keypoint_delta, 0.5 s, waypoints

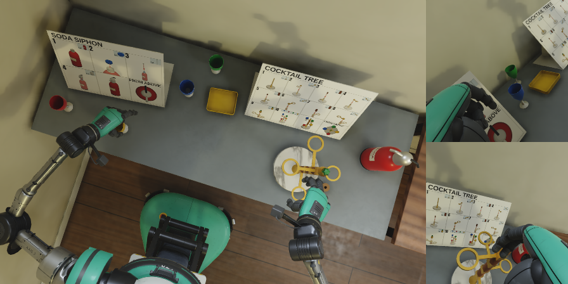R 254 962 -88, -13 98 13, 67 -1 74, 58, tips 15 11 124, 24 83 125, 6 84 125, -10 40 66, -21 39 59. L -286 1143 132, 27 96 5, -60 21 -77, 52, tips 15 -1 124, 15 -92 125, 7 -44 74, -10 -40 66, -21 -39 59. Base. Camera 1414, 1 100 6, 100 -1 0

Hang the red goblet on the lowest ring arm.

R500500500498500497504500504t500500500i500500500m500500500r500500500l499500500 L331539560472498479454517505t500500500i500500500m500501499r500500499l500500500 B500500500
